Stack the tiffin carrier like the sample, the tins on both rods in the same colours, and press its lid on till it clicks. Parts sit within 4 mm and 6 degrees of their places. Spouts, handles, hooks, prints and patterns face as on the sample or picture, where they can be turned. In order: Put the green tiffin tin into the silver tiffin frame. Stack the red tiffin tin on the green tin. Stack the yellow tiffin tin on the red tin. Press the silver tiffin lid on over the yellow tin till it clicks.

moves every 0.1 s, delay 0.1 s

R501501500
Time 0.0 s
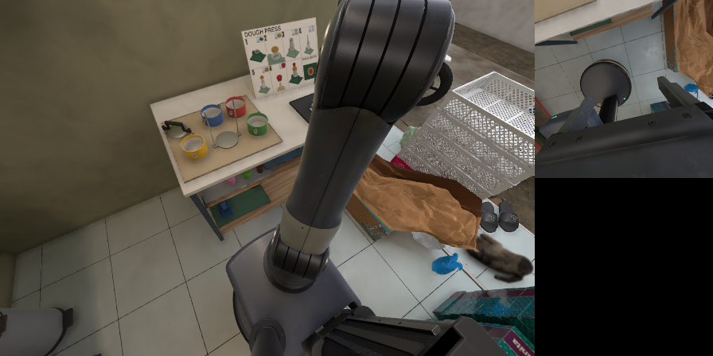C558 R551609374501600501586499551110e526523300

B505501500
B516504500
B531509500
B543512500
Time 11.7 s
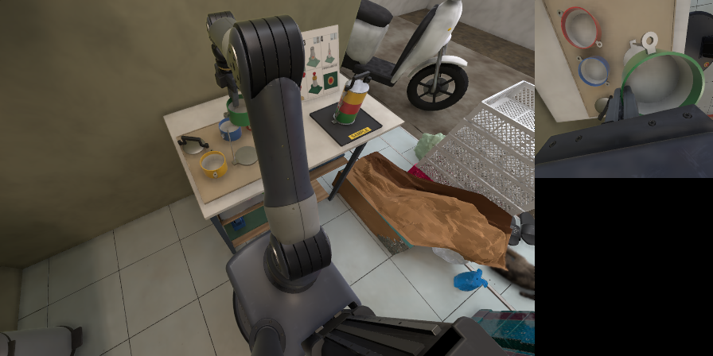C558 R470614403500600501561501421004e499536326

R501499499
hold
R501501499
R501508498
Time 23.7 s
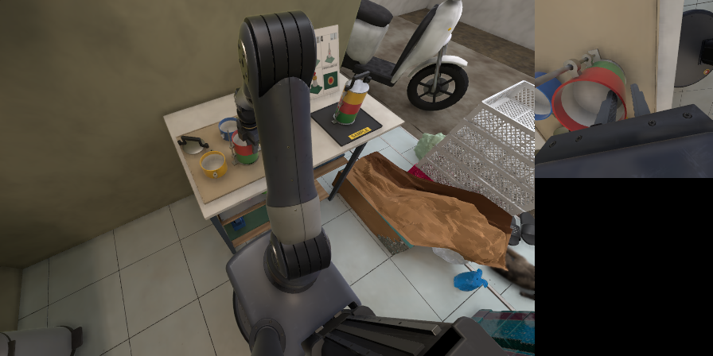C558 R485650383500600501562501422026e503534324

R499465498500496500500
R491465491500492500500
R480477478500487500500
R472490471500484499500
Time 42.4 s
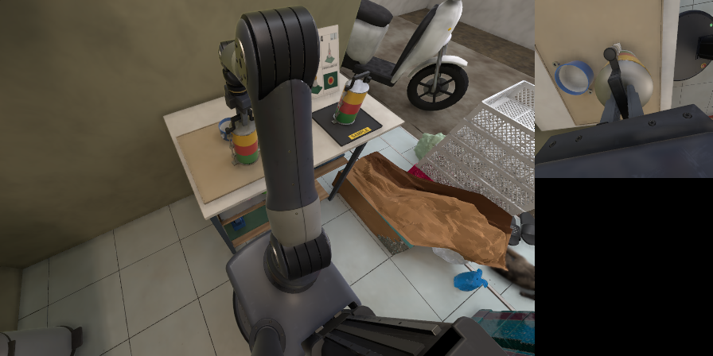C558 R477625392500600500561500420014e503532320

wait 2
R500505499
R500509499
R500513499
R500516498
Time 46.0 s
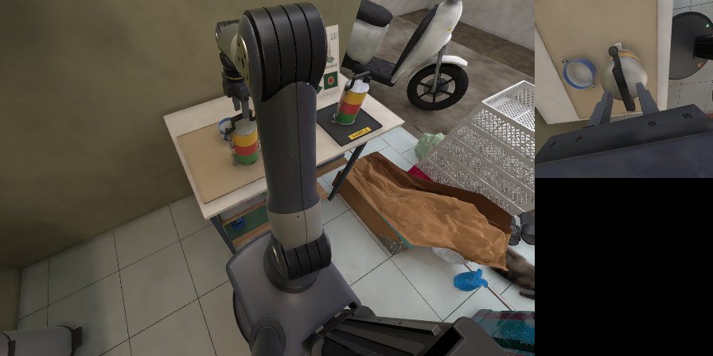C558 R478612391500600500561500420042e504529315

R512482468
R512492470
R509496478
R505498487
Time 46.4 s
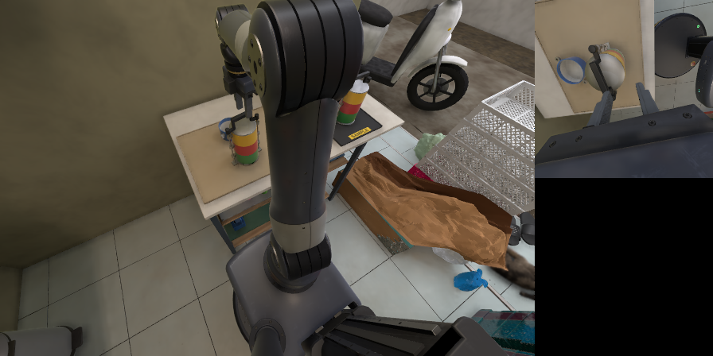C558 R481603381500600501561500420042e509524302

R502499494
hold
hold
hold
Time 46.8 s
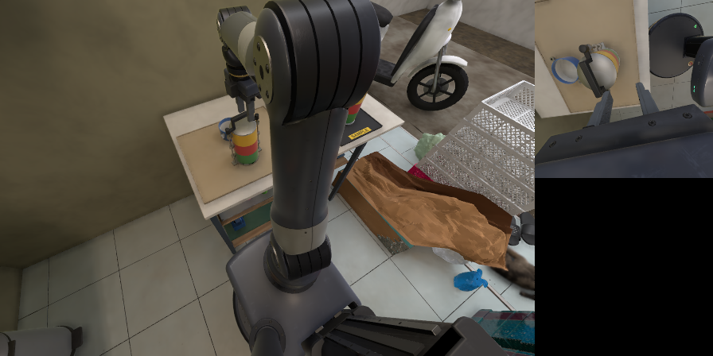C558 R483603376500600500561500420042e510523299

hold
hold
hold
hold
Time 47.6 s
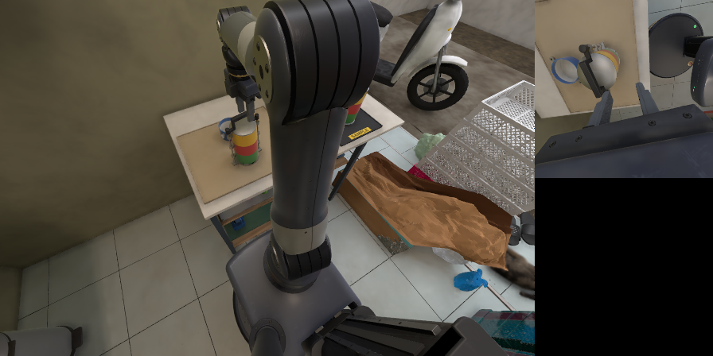C558 R483603376500600500561500420042e510523299

done
